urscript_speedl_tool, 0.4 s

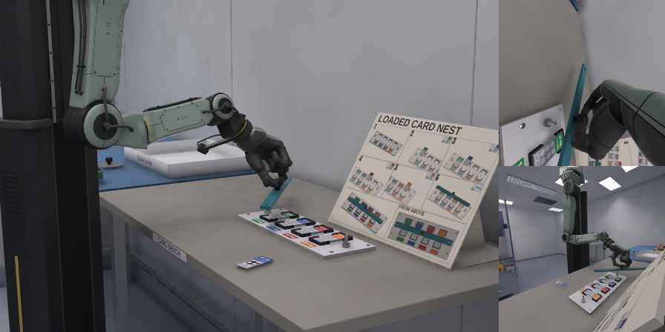R 76 396 1807, 49 82 -28, 49 1 87, 8, tips 23 36 128, 24 73 131, 8 54 76, -13 51 68. Base. Camera 1326, 0 19 98, 100 1 0

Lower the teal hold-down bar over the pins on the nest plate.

speedl(in_tool([-0.068, -0.032, 0.047, -0.19, -0.01, -0.29]), a=5)
rq_move(255)
set_thumb([0.000, 0.000, 0.000])
set_index([0.000, 0.000, 0.000])
set_middle([0.000, 0.000, 0.000])
set_ring([0.000, 0.000, 0.000])
set_base([0.000, 0.000, 0.000])
